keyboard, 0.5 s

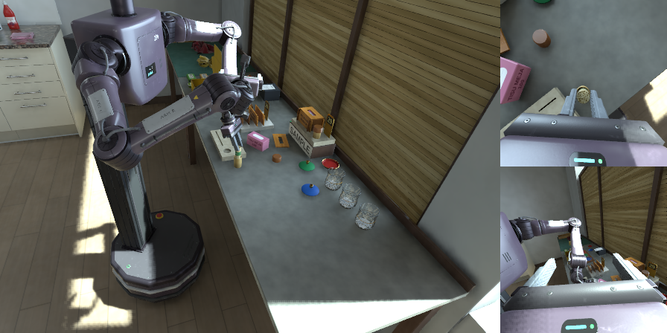R -12 365 953, 0 7 100, 100 6 -1, 110. L -12 775 1145, 34 93 -14, -41 1 -91, 25. Base. Camera 1691, 3 61 79, 100 -6 0

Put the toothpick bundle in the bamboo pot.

L> f41 x3
